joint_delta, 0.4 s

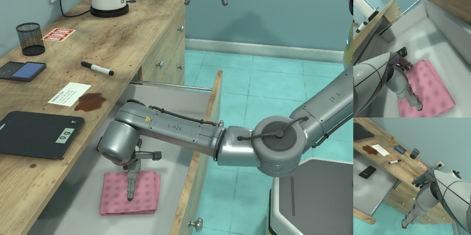R joints 95 54 -60 105 -106 93 -110, 585 -80 397, 0 0 -100, 100 0 0, 104, tips 9 -10 133, 25 112 135, 7 113 135, -11 113 131. L joints 46 52 -35 65 94 -76 -66, 693 414 40, -1 6 -100, -28 96 6, 104, tips 9 10 133, 25 -112 135, 7 -108 135, -11 -113 131. Torso joints 518. Camera 408 1107 767, 19 -80 -57, -97 -22 -1

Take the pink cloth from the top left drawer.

R500500500498500500499500 L509486482502477503523500t500500500m499489500
